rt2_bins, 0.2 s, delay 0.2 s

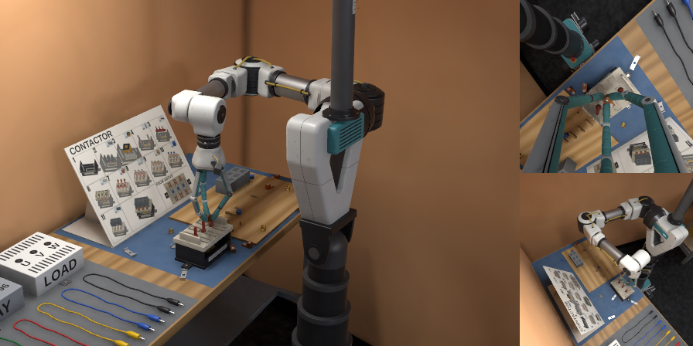R 307 104 947, 0 1 -100, 90 43 1, 10, tips 0 -11 200, 10 6 199, -11 7 200. Base. Camera -804 1457 1886, 52 -74 -42, -81 -58 2

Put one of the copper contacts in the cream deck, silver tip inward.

0 128 128 124 128 128 130 255 128 128 128 128 128 128 128 128 128 128 128 128
